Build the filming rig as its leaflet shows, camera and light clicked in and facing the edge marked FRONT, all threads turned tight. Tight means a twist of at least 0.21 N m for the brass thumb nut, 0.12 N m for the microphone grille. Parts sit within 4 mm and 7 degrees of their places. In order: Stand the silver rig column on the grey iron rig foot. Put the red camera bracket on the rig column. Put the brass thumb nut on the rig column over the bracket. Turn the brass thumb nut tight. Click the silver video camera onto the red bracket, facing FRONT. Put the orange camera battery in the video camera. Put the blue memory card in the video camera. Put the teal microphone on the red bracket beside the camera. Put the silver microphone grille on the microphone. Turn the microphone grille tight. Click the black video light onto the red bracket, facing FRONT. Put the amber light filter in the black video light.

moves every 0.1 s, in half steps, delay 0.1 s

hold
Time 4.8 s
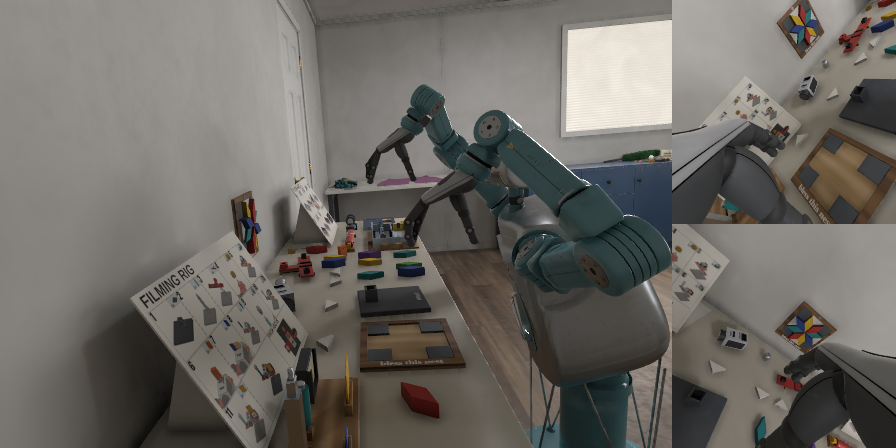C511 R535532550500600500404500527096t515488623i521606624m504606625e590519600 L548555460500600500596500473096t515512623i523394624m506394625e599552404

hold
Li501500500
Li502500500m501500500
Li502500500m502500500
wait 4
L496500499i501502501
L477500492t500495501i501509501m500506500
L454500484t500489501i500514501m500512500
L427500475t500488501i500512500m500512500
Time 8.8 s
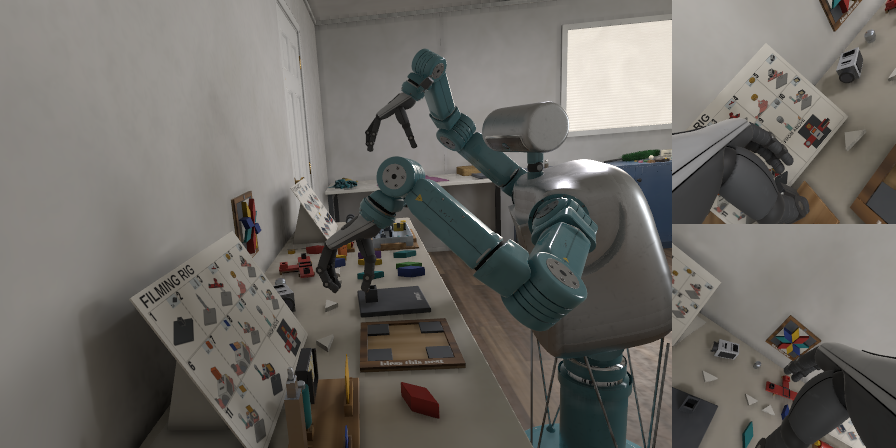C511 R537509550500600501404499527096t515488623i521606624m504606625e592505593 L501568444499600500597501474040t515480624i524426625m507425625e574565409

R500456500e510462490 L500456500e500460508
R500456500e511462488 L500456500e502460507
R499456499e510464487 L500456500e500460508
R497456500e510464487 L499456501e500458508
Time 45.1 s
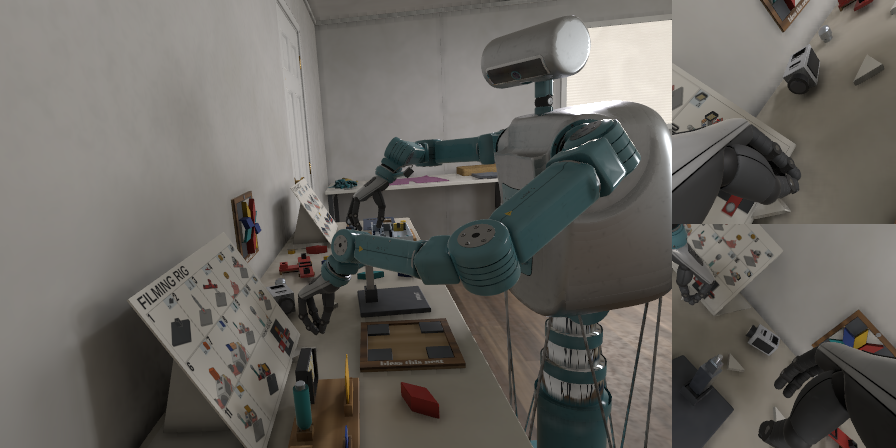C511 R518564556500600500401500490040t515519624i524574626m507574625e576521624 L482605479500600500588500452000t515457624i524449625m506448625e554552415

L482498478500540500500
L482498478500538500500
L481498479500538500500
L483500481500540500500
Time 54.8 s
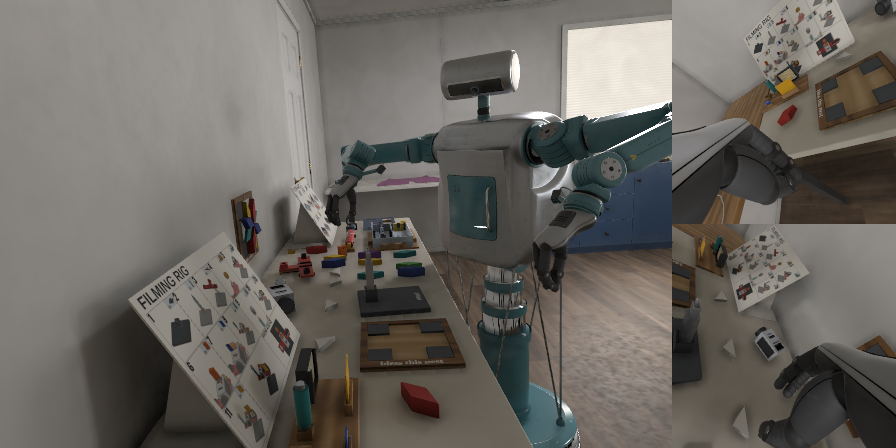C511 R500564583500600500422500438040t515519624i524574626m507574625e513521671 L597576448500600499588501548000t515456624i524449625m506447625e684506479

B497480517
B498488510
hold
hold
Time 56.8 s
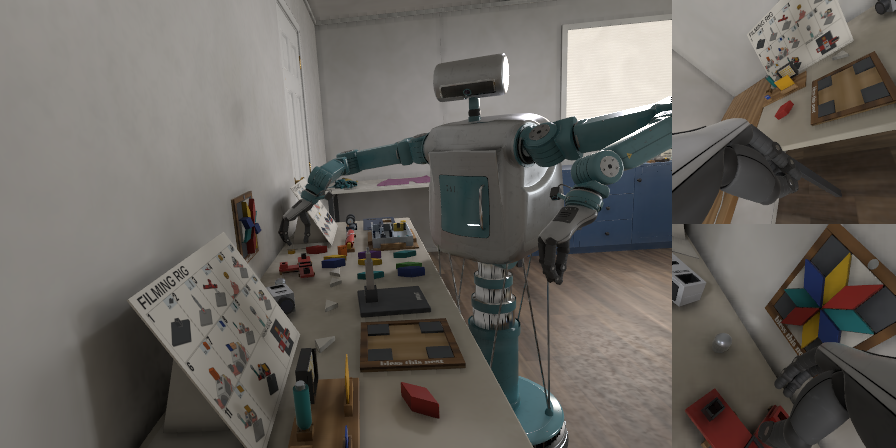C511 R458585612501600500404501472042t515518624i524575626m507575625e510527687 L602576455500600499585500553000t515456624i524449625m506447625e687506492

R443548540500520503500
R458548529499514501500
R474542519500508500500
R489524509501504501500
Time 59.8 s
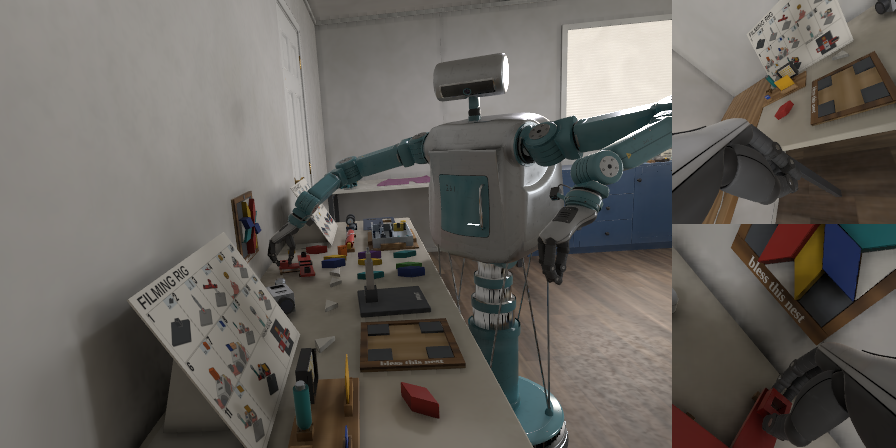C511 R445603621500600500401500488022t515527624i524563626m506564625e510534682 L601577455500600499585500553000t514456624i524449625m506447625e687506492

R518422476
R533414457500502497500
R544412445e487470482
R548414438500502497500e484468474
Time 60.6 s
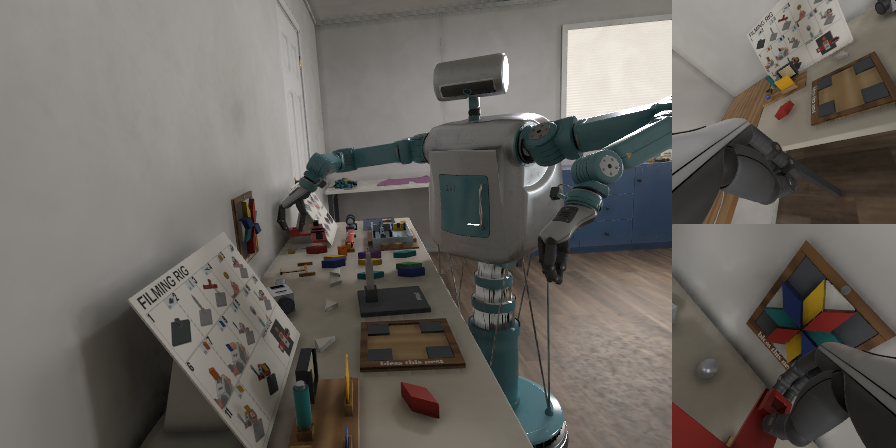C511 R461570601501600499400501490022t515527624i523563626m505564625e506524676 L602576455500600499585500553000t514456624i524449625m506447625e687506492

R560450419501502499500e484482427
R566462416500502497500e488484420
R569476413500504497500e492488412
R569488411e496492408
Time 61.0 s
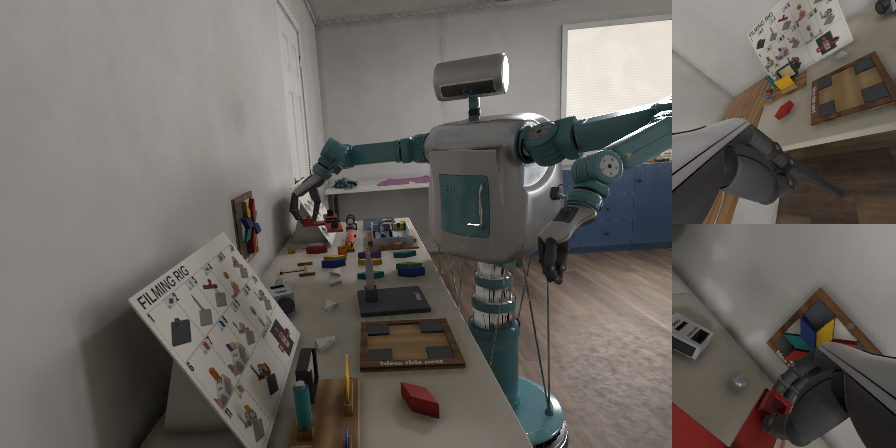C511 R474560583502600500400501492022t515527624i523563626m505564625e503520661 L602576455500600499585500553000t514456624i524449625m506447625e687506492

R569496411500504497500e503496404
R570496412500504497500e510498402
R570498412500502497500e518498403
R571500411500502497500e525494402
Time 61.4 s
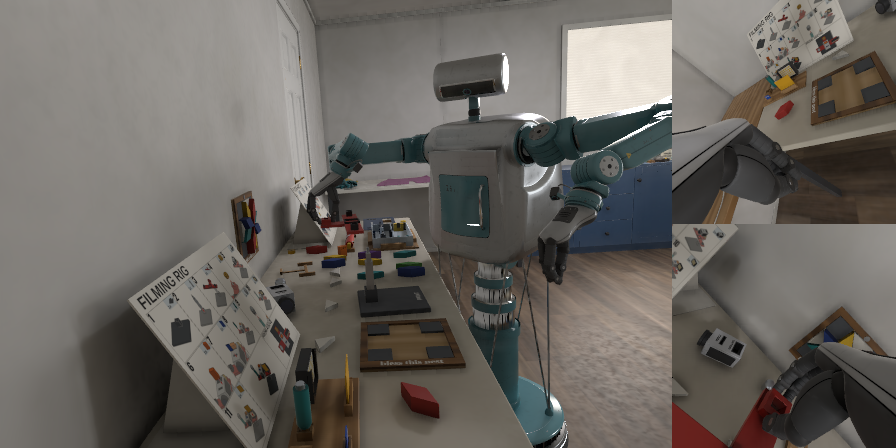C511 R489559564502600500400502495022t515527624i523563626m505564625e503519641 L602576455500600499585500553000t514456624i524449625m506447625e687506492

R570498409500502497500e533474402
R570498412500504497500e542456404
R569498413e549468408
R569502413499502499500e554492411
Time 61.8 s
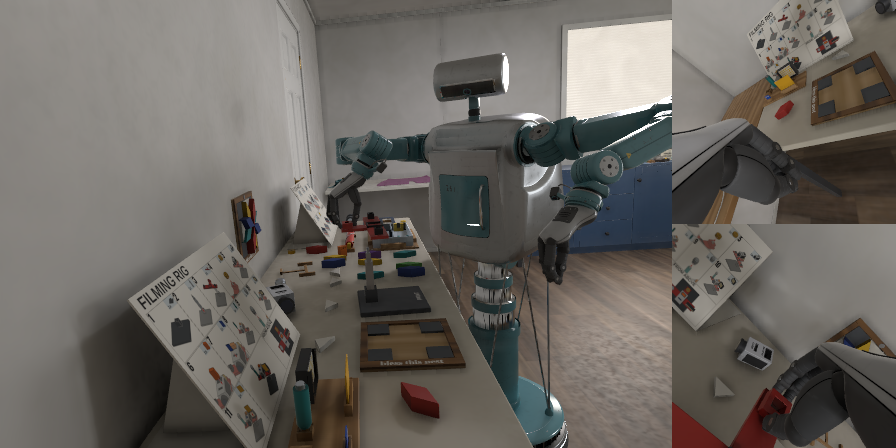C511 R504559545504600500400504498022t515527624i523563626m505564625e510514620 L602576455500600499585500553000t514456624i524449625m506447625e687506492

R555516428500502497500e551508427
R534534455e533518454
R515534481499502499500
R504518496t503533487
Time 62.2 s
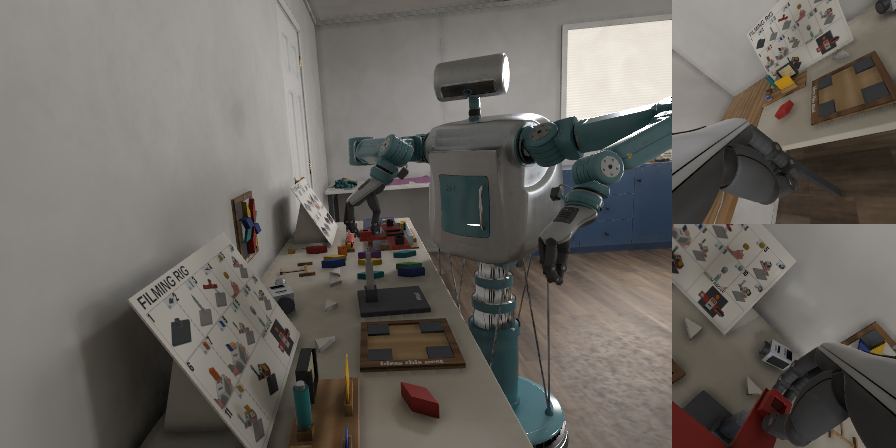C511 R514564532505600501400505499022t515527624i523563626m505564625e520514604 L602577455500600500585500553000t514456624i524449625m506447625e687506492

R500502500
hold
hold
R500506503496500499500
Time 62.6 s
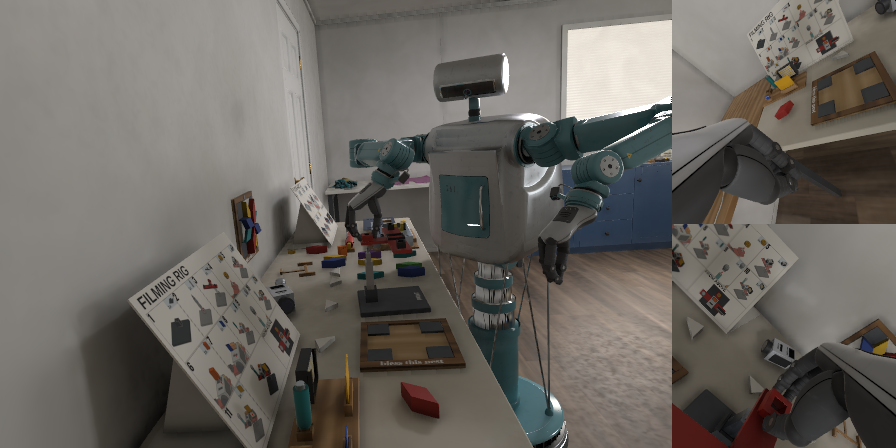C511 R514566532505600500400505500022t514527624i523563626m505564625e520516603 L602576455500600499585500553000t514456624i524449625m506447625e687506492

R502512504493500499500
R500514503
R499514501
R500516500
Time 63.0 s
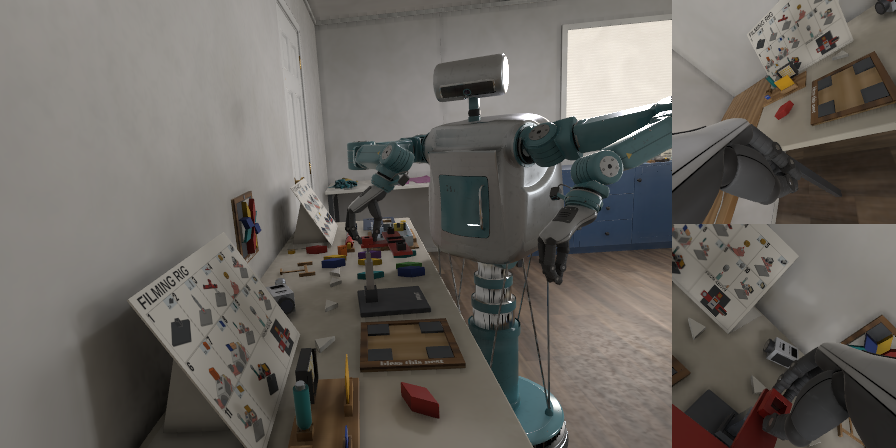C511 R514568532505600497400505500022t514527624i523563626m505564625e519517605 L602576455500600499585500553000t514456624i524449625m506447625e687506492

R500516500
R500516500
R501516501
R501514501
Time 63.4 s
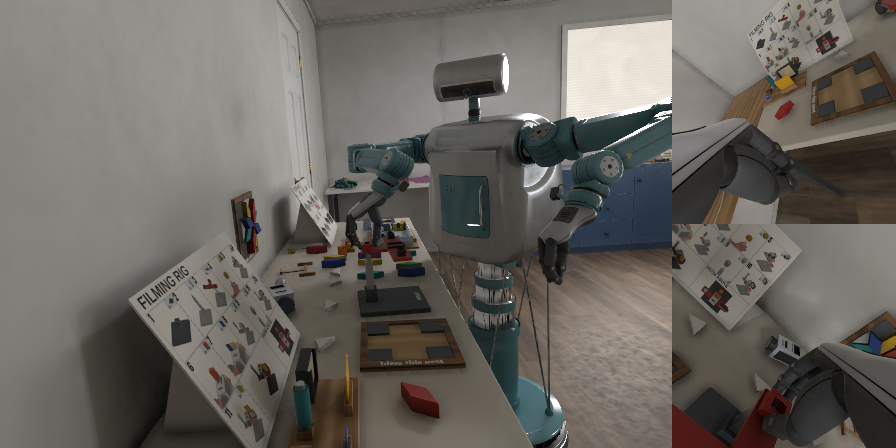C511 R514572532505600497400505500022t514527624i523563626m505564625e519520605 L602577455500600499585500553000t514456624i524449625m506447625e687506492

R500512500
R500508500
hold
hold
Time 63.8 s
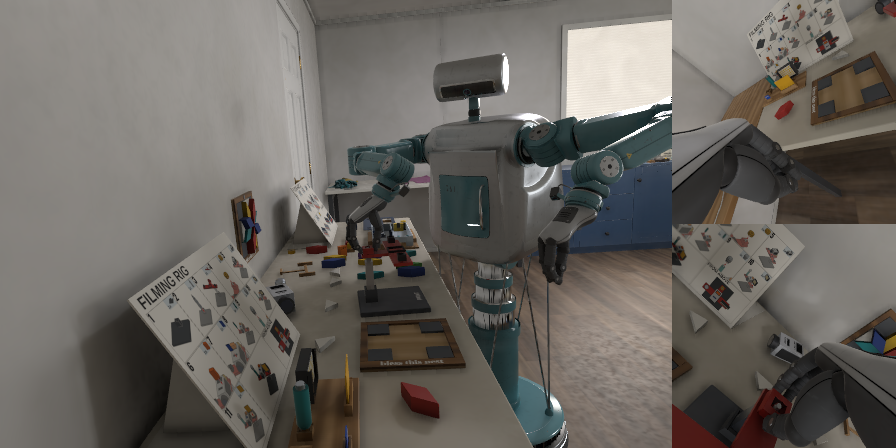C511 R514575532505600497400505500022t514527624i523563626m505564625e519521605 L602577455500600499585500553000t514456624i524449625m506447625e687506492

hold
R500510500
R500520500
R500522500
R500514500
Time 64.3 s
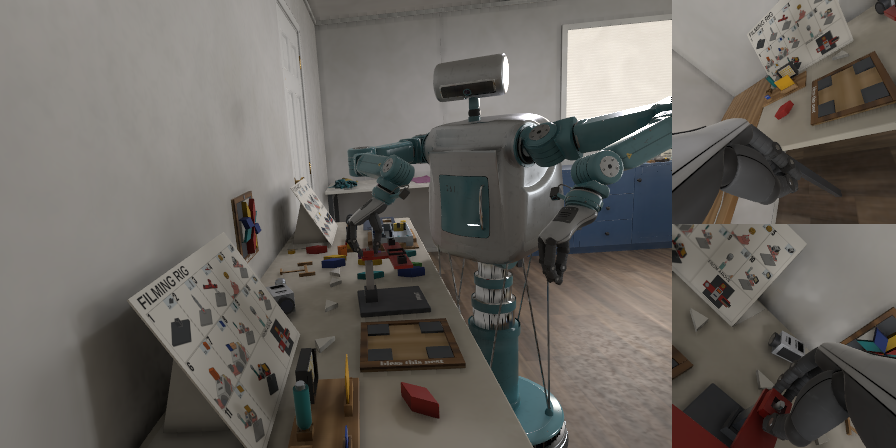C511 R514576532505600497400505500022t514527624i523563626m505564625e519523605 L602577455500600499585500553000t514456624i524449625m506447625e687506492

R500506500
hold
R500506500
hold
R500506500500500500500t502525492i499487496m500490497
R500504500t500509498i500495499m500497499
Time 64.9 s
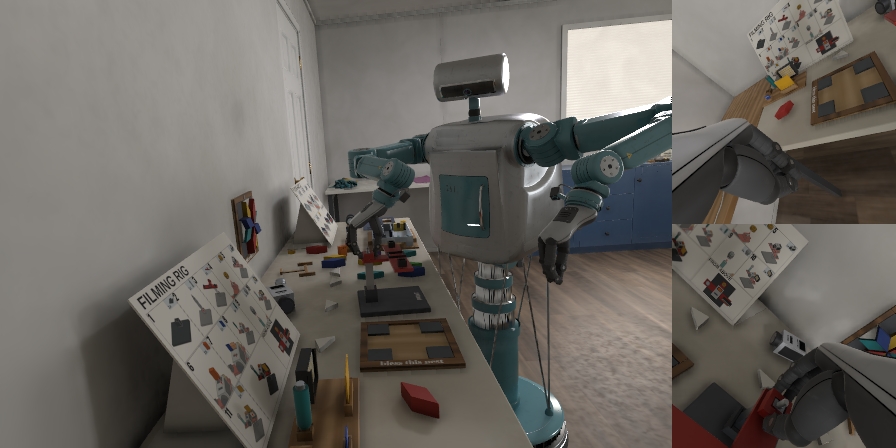C511 R514578532504600497400504500022t514527624i523563626m505564625e519524605 L602576455500600499585500553000t514456624i524449625m506447625e687506492

R500502500t500499500i500501500m500501500
R500502500t500499500i499502500m500501500
R500498500t500499500i499502500m500502500
R499480501t500499500i500502500m500503501
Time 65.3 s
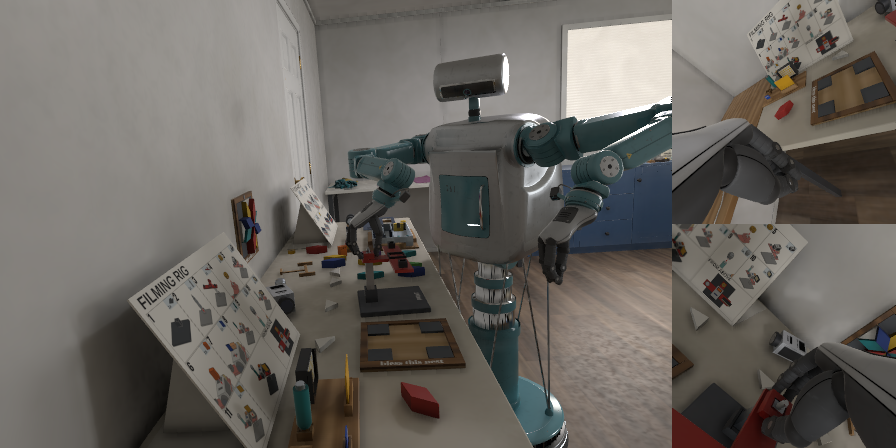C511 R514578532504600497400504500026t514524625i523565626m505564624e519524605 L602577455500600499585500553000t514456624i524449625m506447625e687506492

R499460501t501496499i500507499m500507500e497472503
R497448503t501493499i500510499m500509500
R499452501t501495500i501508500
R499472501t501499500m501504500
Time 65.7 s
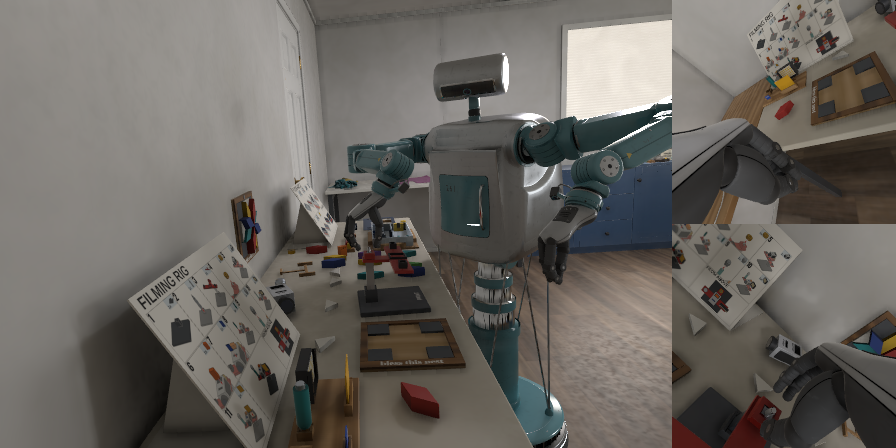C511 R514571532504600496400504500037t514520624i523571625m506571625e519519605 L602576455500600499585500553000t514456624i524449625m506447625e687506492

hold
hold
R500500500
R499498501t500498500i500502499m500503500
R489486512500502500500t500497500i500503499
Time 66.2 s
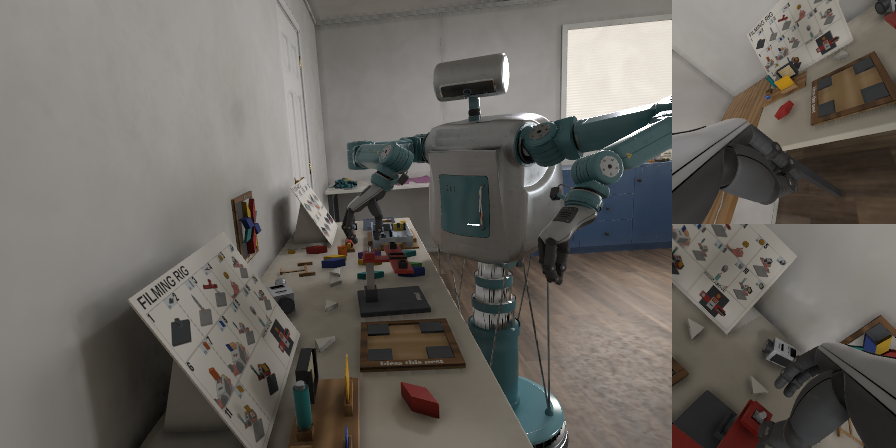C511 R514567533504600497400504500042t515518624i524575626m507575625e519517606 L602577455500600499585500553000t514456624i524449625m506447625e687506492

R478476526500506500500i500503500
R462484552501510501500
R445498572501512501500e459496563
R435510582500514500500e457500575
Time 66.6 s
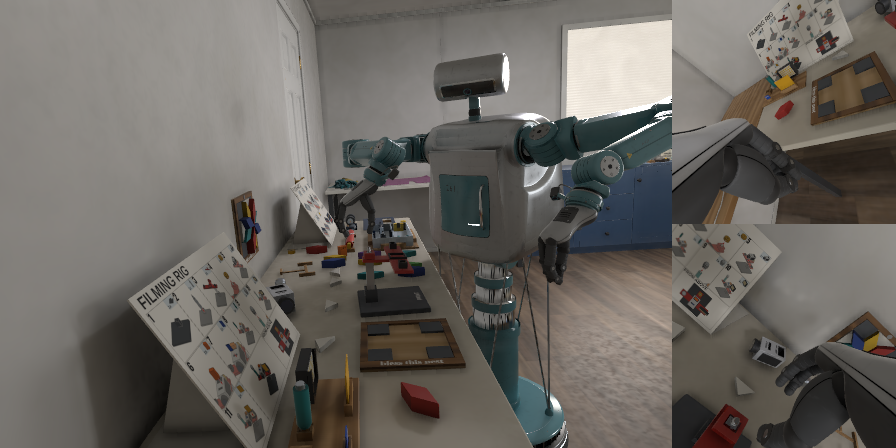C511 R508564541503600497400504505048t515516624i524579625m507578625e515516610 L602577455500600500585500553000t514456624i524449625m506447625e687506492

R437516584500514500500
R437522584503514500500
R437522584503514500500
R437522584501514501500e476508577
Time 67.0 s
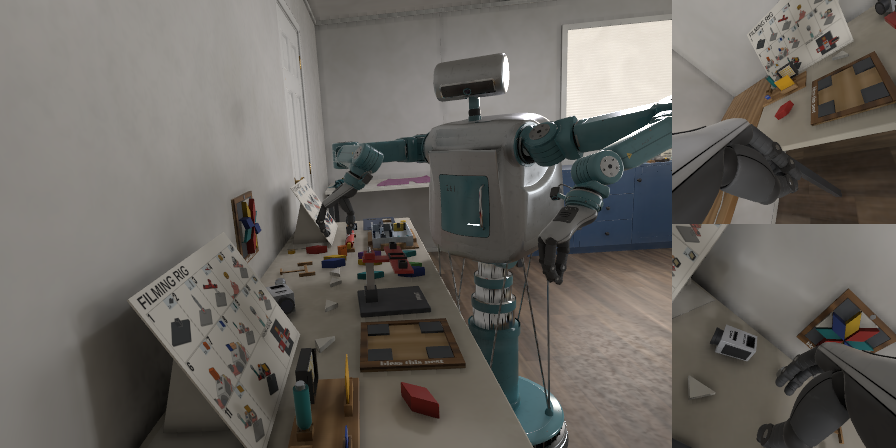C511 R494568559503600497401504515048t515516624i524579625m506578625e507517627 L602577455500600499585500553000t514456624i524449625m506447625e687506492

R437522584501514501500e482504577
R438522585501514501500e486506575
R440522586501514501500e491508577
R443522589500514500500e495508575
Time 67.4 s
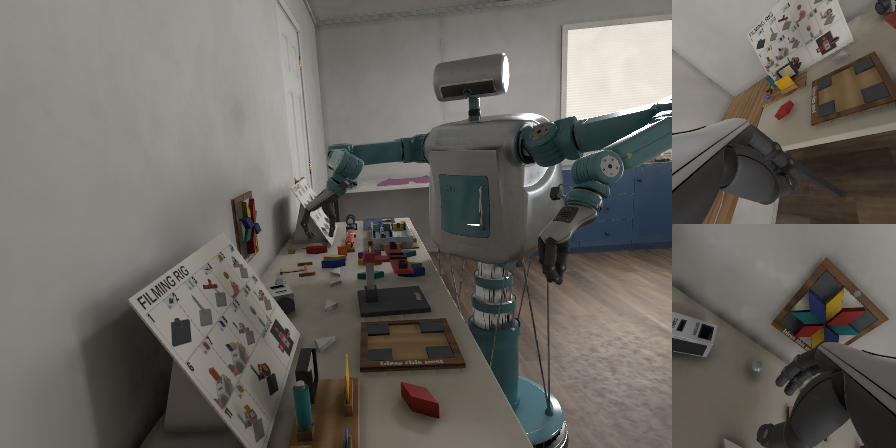C511 R481573577502600497403503525048t515516624i524579625m506578625e503519643 L602577455500600500585500553000t514456624i524449625m506447625e687506492

R446520589500514500500
R450522593503514500500
R453522593503514500500
R454522594501514501500
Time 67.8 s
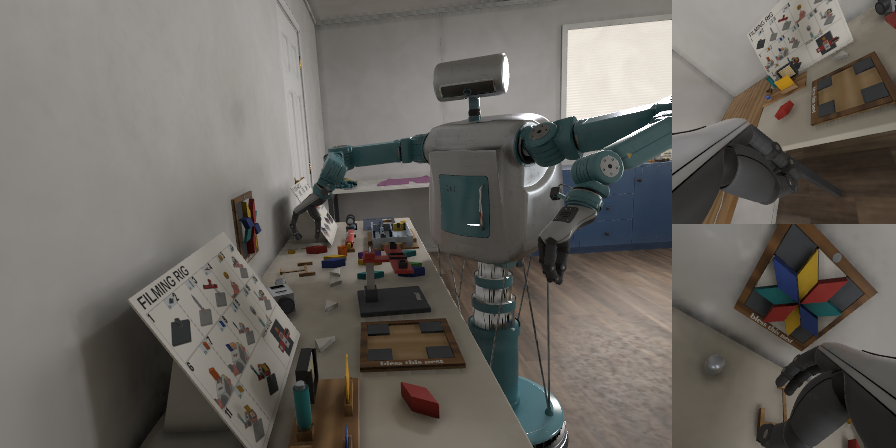C511 R469577597502600498406503535048t515516624i524579625m506578625e502521659 L602576455500600499585500553000t514456624i524449625m506447625e687506492

R457522594501514501500e513502568
R461522596501514501500e516498565
R463520597501514501500
R466522600500514500500
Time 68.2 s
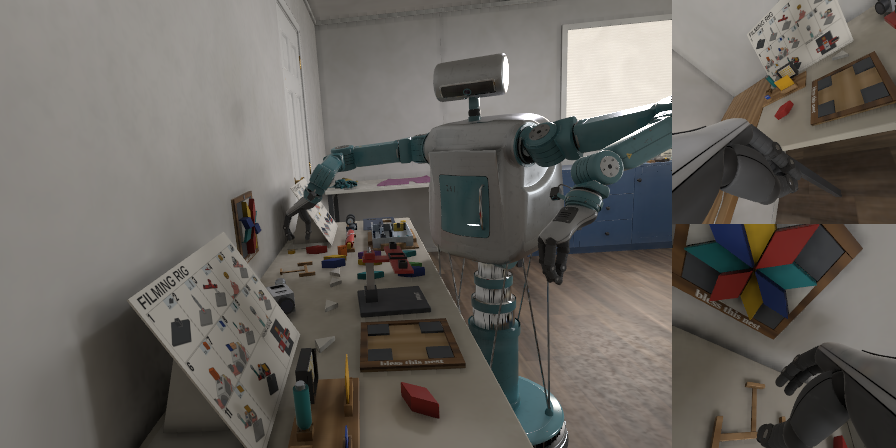C511 R460582617501600498411502545048t515516624i524579625m506578625e505522674 L602577455500600500585500553000t514456624i524449625m506447625e687506492

R468522600500514500500
R473522601501514501500
R476520601501514501500
R477522602501514501500
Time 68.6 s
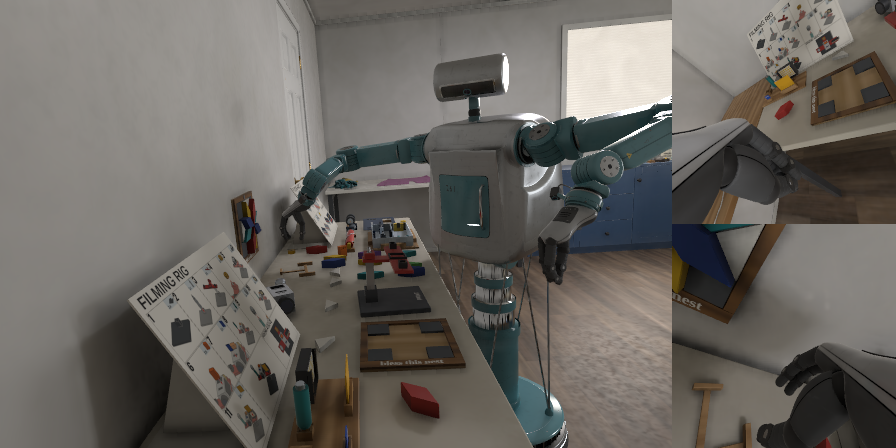C511 R454587639501600498416501554048t515516624i524579625m506578625e510523687 L602577455500600499585500553000t514456624i524449625m506447625e687506492

R478522604501514501500e528494546
R481522604503514500500
R480520602500514500500
R481522601500514500500
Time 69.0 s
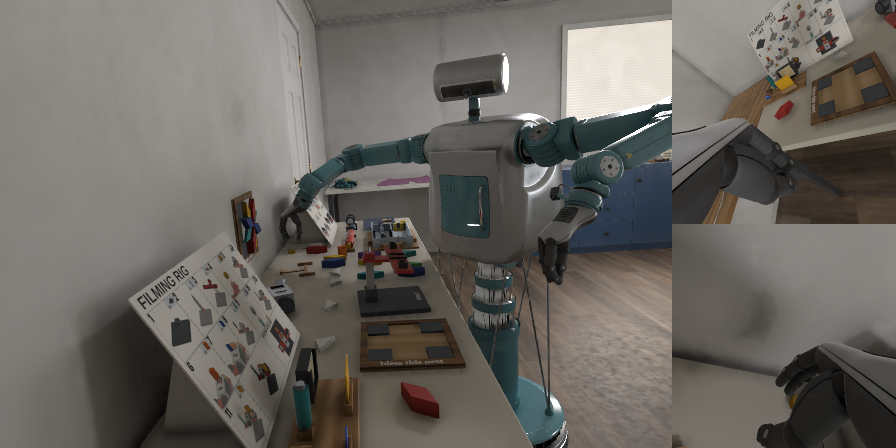C511 R450591658500600499421501561048t515516624i524579625m506578625e516523697 L602577455500600500585500553000t514456624i524449625m506447625e687506492

R481524598501512501500
R482528591501512501500
R484532581501512501500
R487538560501508501500
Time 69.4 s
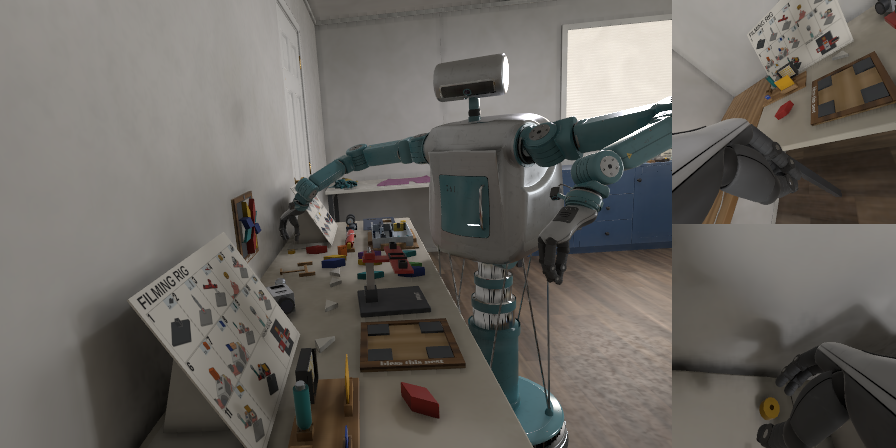C511 R446596679500600500427500568048t515516624i524579625m506578625e521524703 L602576455500600499585500553000t514456624i524449625m506447625e687506492

R491538538500506500500
R496524518
R500508506
hold
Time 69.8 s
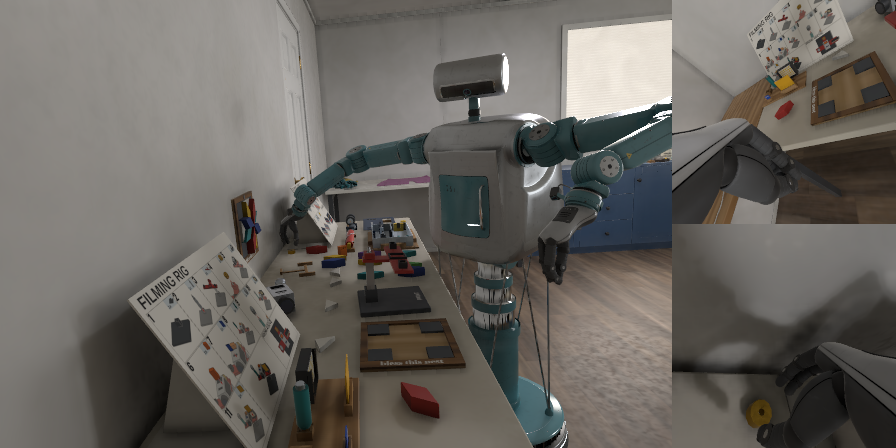C511 R444603689500600500431500572048t515516624i524579625m506578625e521525703 L602577455500600499585500553000t514456624i524449625m506447625e687506492

hold
R499518499503500500500
R498536496
R498538496
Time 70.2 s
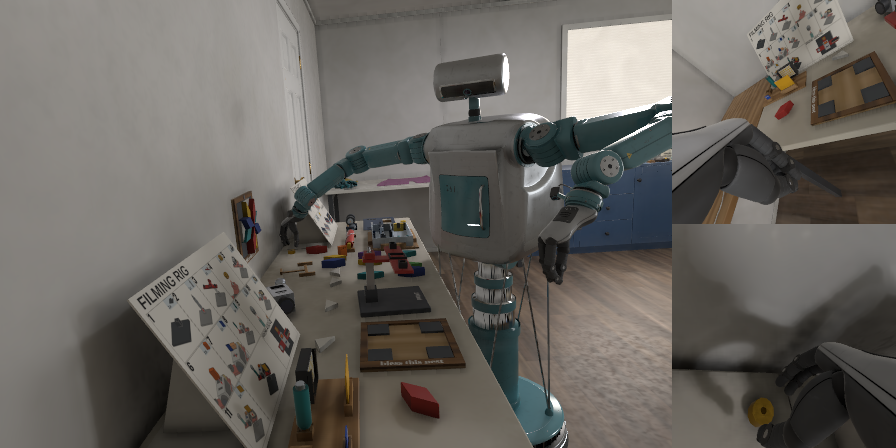C511 R444605689500600500431500572048t515516624i524579625m506578625e521526702 L602576455500600499585500553000t514456624i524449625m506447625e687506492

R499530499
R500516500
R500506500
R500500500
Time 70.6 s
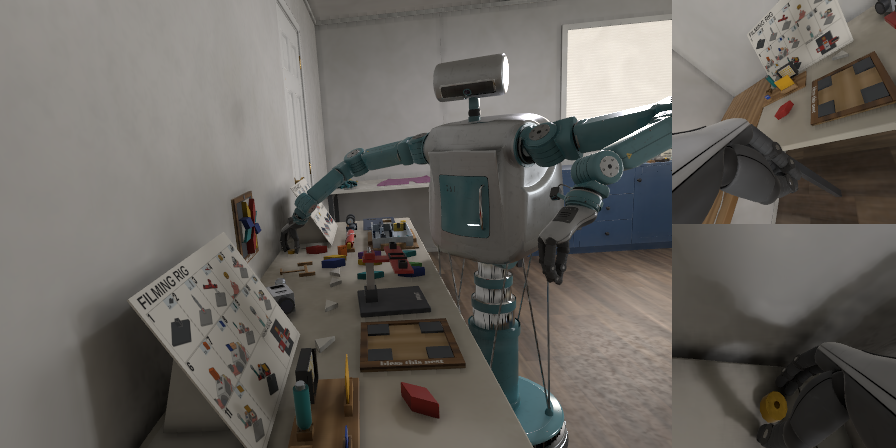C511 R444611688500600501431499572048t515516624i524579625m506578625e519528700 L602577455500600499585500553000t514456624i524449625m506447625e687506492

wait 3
Re507510504
Re509518505
Re509520505
Re509520505
